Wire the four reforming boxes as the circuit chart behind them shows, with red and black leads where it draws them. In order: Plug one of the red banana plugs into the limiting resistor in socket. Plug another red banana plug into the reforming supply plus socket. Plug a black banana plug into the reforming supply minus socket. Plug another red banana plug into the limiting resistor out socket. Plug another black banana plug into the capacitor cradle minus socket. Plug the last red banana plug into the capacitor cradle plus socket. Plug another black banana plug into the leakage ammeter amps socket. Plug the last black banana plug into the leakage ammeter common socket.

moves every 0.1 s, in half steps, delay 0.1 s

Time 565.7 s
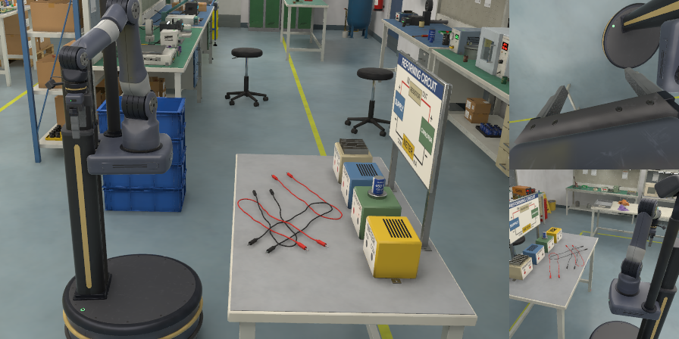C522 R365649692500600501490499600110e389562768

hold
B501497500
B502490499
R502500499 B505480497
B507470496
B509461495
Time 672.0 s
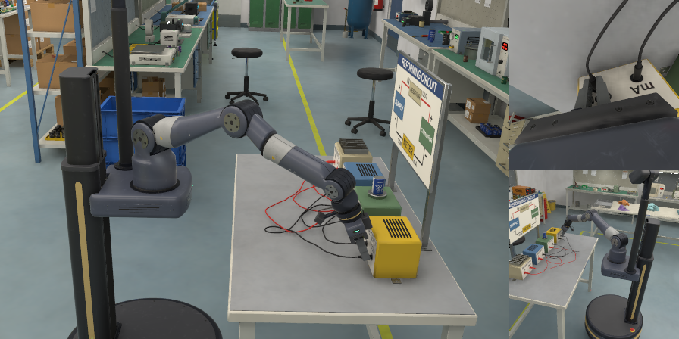C522 R581706603538592500499500600016e494621649

hold
hold
hold
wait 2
R492478501500500500540
R483458500500500500540
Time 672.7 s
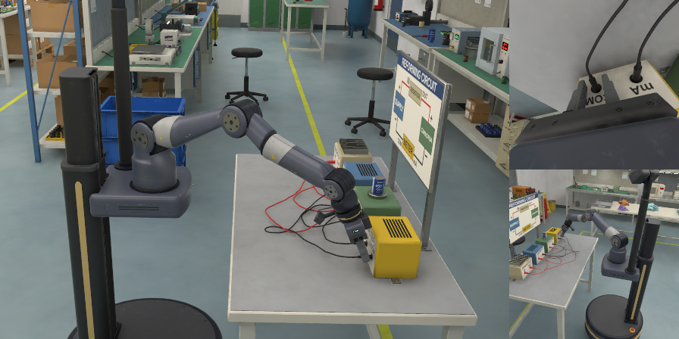C522 R581706603538592500499500600031e494621649

R468438501500500500540
R456430501500500500540
R439424501500500500540
R426428501500500500540
R419432499500500500539
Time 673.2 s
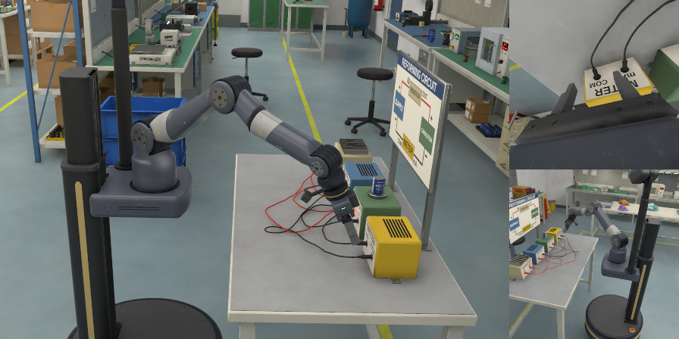C522 R567686603539592500500501600080e482599652

R415436500
R413440501
R413440501
R424450501
R439460501
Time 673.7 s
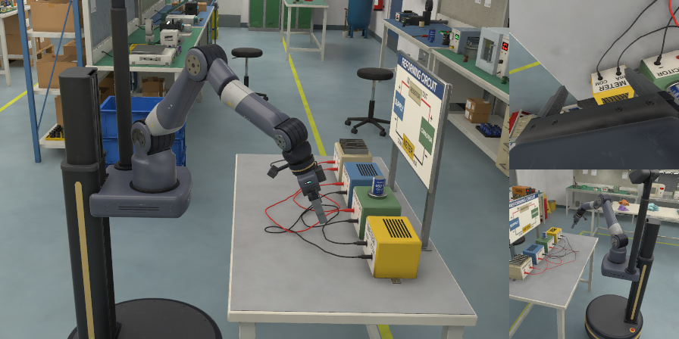C522 R546671603539592500500501600110e468583656

R453468500
R468478501
R485490501
hold
R498500501
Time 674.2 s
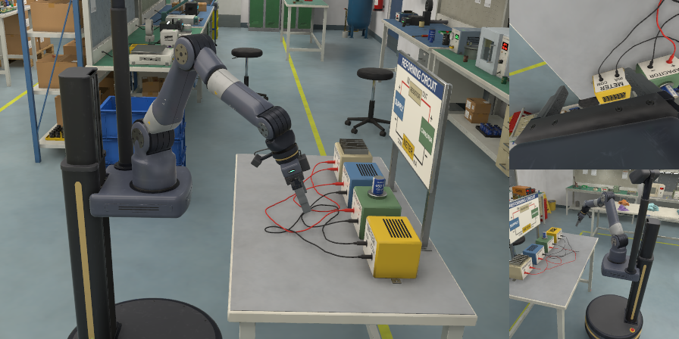C522 R537665603539592500499500600110e460577659

hold
hold
hold
hold
hold
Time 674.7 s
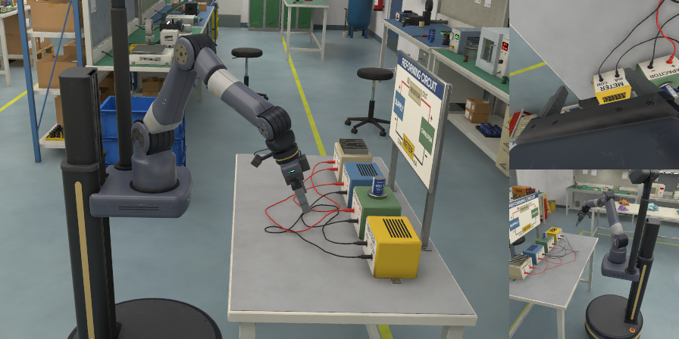C522 R537665603539592500499500600110e460577659

hold
hold
hold
hold
hold
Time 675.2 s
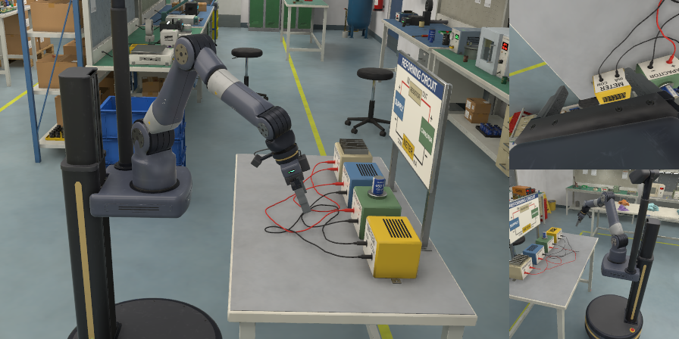C522 R537665603539592500499500600110e460577659

done
